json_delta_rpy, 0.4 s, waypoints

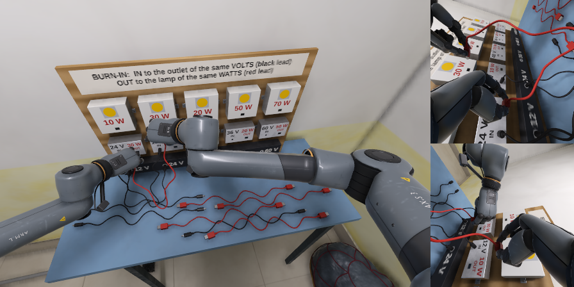R 554 178 309, 64 16 -75, 2 97 23, 2, tips 13 33 122, 25 59 125, 6 45 63, -14 43 57. L 549 306 188, 63 21 -75, -54 81 -23, 3, tips 13 -32 123, 24 -58 125, 6 -45 63, -14 -43 56. Base. Camera 131 4 726, 70 2 -72, 3 -100 0

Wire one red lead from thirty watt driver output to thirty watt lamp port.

{"right": {"position": {"x": 25.6, "y": 14.8, "z": 6.0}, "rotation": {"roll": 0.4, "pitch": -0.1, "yaw": -0.2}, "grip": 0.00, "thumb": {"thumb_x": 8.0, "thumb_y": 20.0, "thumb_z": -6.0}, "index": {"index_x": -2.0, "index_y": -21.0, "index_z": -9.0}, "middle": {"middle_x": 0.0, "middle_y": 0.0, "middle_z": -0.1}, "ring": {"ring_x": 0.1, "ring_y": 0.1, "ring_z": 0.0}}, "left": {"position": {"x": 4.0, "y": 0.1, "z": 2.0}, "rotation": {"roll": -0.1, "pitch": -0.3, "yaw": -8.4}, "grip": 0.00, "thumb": {"thumb_x": 9.0, "thumb_y": -18.0, "thumb_z": -6.0}, "index": {"index_x": -1.0, "index_y": 18.0, "index_z": -8.0}, "middle": {"middle_x": 0.0, "middle_y": 0.0, "middle_z": -0.1}, "ring": {"ring_x": 0.2, "ring_y": -0.1, "ring_z": 0.0}}}
